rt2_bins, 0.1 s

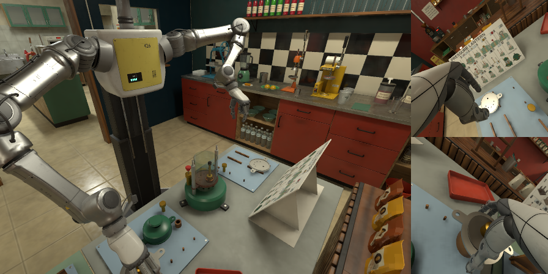R 620 -395 71, 3 0 -100, 100 0 3, 104, tips 9 -5 134, 33 118 128, 6 125 128, -24 116 125. L 491 291 303, 0 0 -100, -100 0 0, 25, tips 14 -22 134, 16 -80 135, 7 -47 80, -11 -43 71. Base. Camera 980 -506 700, -59 65 -48, 74 67 0

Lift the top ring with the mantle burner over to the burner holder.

0 128 128 128 128 128 128 0 128 127 127 128 129 128 128 128 127 128 128 127 128 128 128 128 128 128 193 128 128 128 128 128 128 128 128 128 128 128 128 128 128 128
